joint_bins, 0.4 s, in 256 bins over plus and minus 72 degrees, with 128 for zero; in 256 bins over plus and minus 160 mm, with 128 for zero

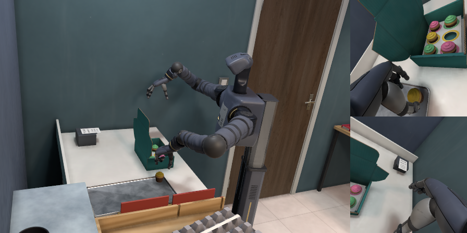R joints 70 71 -41 125 73 -94 46, 465 -308 317, 0 0 -100, 100 0 0, 96, tips 15 -12 123, 21 106 124, 4 106 125, -13 107 122, -28 104 102. L joints 92 57 -115 132 39 -50 65, 432 141 93, 1 -1 -100, -86 51 -1, 38, tips 15 -10 125, 15 -82 125, 6 -44 74, -10 -40 66, -21 -39 60. Torso joints 748. Base. Camera 567 1614 932, -11 -93 -36, -99 8 10

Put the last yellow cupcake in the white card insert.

128 128 128 129 128 128 128 255 128 128 128 128 128 128 128 128 128 128 128 128 128 128 128 128 131 125 125 126 133 126 100 128 128 128 128 128 128 128 128 128 128 128 128 128 128 128 128 128 128 128
